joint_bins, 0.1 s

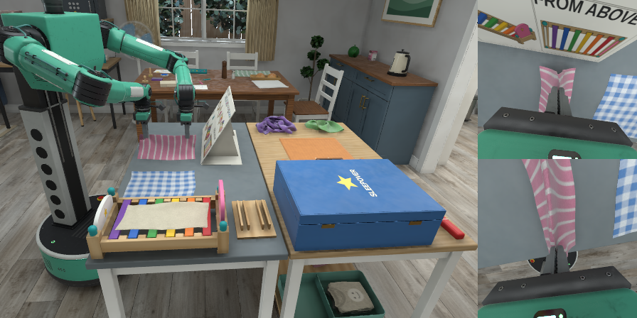R joints 78 18 -108 112 -110 75 -99, 416 -4 101, 0 -1 -100, 30 -95 1, 3. L joints 69 20 -88 84 -109 82 82, 604 48 102, 0 0 -100, 29 -96 0, 2. Torso joints 723. Base. Camera 1114 -1199 688, -18 87 -47, 97 22 4

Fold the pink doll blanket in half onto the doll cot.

131 129 131 131 132 130 128 13 131 129 129 131 130 132 130 0 128 128 128 128
